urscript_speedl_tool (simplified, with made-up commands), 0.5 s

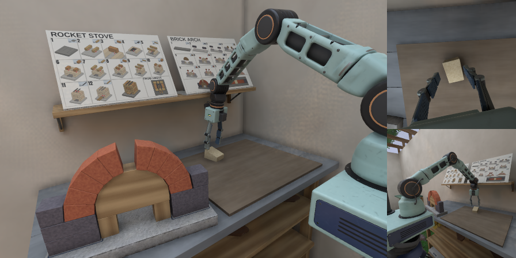R 77 345 948, -12 99 11, 70 0 71, 71. Base. Camera 1222, -1 27 96, 100 5 0

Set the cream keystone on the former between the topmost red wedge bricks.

speedl(in_tool([0.004, 0.008, 0.008, -0.01, 0.00, 0.02]), a=5)
rq_move(123)
set_base([0.000, 0.000, 0.000])
